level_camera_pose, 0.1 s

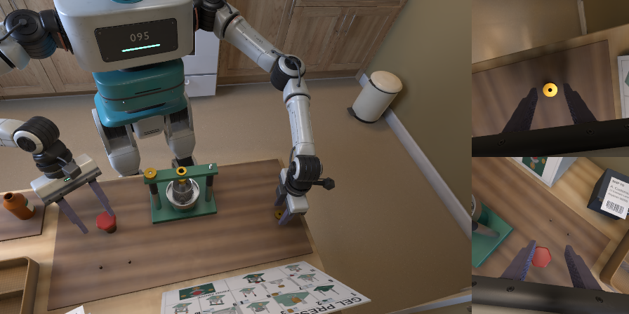R -273 721 291, 29 91 -30, -71 -1 -70, 60. L 244 820 382, 0 100 0, 14 0 -99, 53. Base. Camera 860, 10 81 58, 99 -12 0
R432680323529591470429499430060 L561705346500600500514500401053 B500500500

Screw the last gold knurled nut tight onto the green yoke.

L561709346500600500514500401053
